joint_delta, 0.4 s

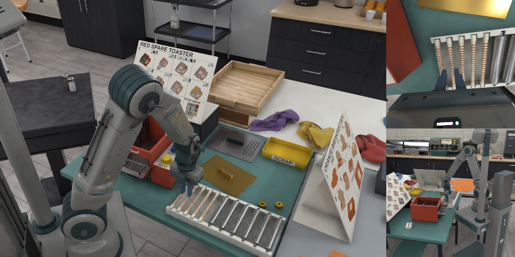R joints 6 22 31 132 -22 31 3, 394 132 63, -1 0 -100, 63 -78 -1, 18. Torso joints 440. Base. Camera 136 -634 913, 28 77 -58, 94 -35 0

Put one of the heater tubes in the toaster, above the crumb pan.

R500504497498493497495500 B500500500
